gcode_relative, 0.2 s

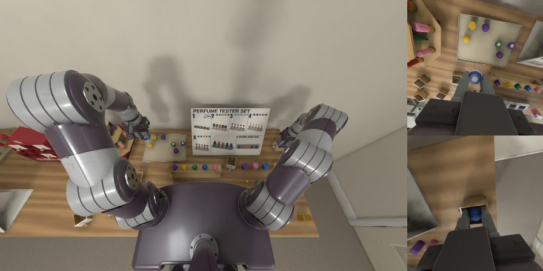R 431 -489 46, -1 6 -100, 2 -100 -6, 30. L 371 288 225, -1 0 -100, 1 -100 0, 28. Base. Head 0 57. Camera 12 -1 787, 54 0 -84, 0 -100 0

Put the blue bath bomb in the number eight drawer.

T1 G91 G1 X-0.3 Y0.5 Z-2.8 A-1.0 B-0.2 C0.0 S0.0
T2 G91 G1 X0.0 Y0.0 Z0.0 A0.0 B0.0 C0.0 S0.3
